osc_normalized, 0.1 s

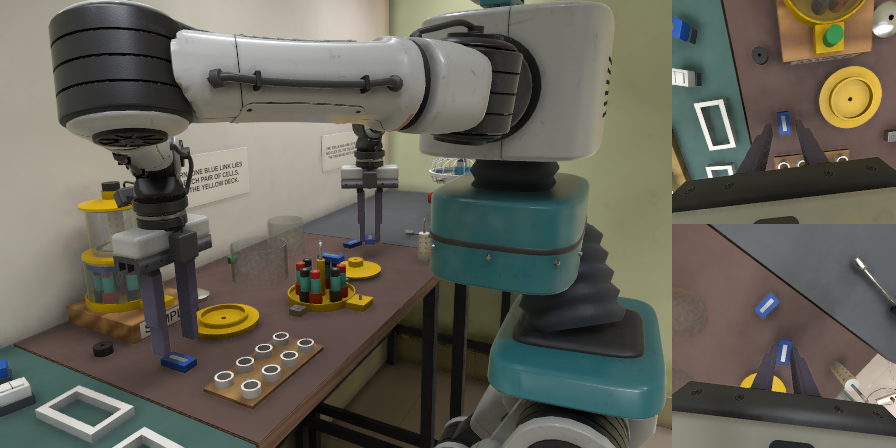R 402 -275 48, 0 0 -100, -90 -44 0, 24. L 431 302 44, 0 0 -100, 2 -100 0, 43. Base. Camera -83 740 367, 48 -84 -25, -87 -49 -2

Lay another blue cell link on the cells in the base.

[-0.019, 0.082, 0.102, 0.001, -0.002, -0.050, 0.68, 0.000, 0.000, 0.000, 0.000, 0.000, 0.000, 0.33, 0.000, 0.000, 0.000]
